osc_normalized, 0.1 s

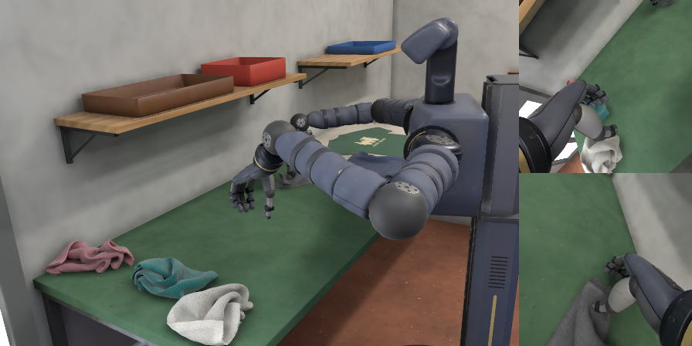R 569 -368 31, -2 -1 -100, 78 62 -2, 64, tips 15 7 124, 21 86 125, 4 87 125, -13 87 122, -27 88 110. L 459 288 193, 0 0 -100, -82 58 0, 52, tips 15 -13 124, 21 -80 125, 4 -80 125, -13 -81 122, -27 -83 109. Base. Camera 149 1322 647, 27 -91 -32, -96 -26 -5

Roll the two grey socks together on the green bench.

[0.001, -0.001, -0.005, 0.000, 0.000, 0.000, -0.36, 0.000, 0.000, 0.000, 0.000, 0.000, 0.000, 0.000, 0.000, 0.000, 0.000, 0.000, 0.000, 0.000, 0.000, 0.000, 0.000, 0.000, 0.000, 0.000, 0.000, 0.000, -0.08, 0.000, 0.000, 0.000, 0.000, 0.000, 0.000, 0.000, 0.000, 0.000, 0.000, 0.000, 0.000, 0.000, 0.000, 0.000, 0.000, 0.000, 0.000]
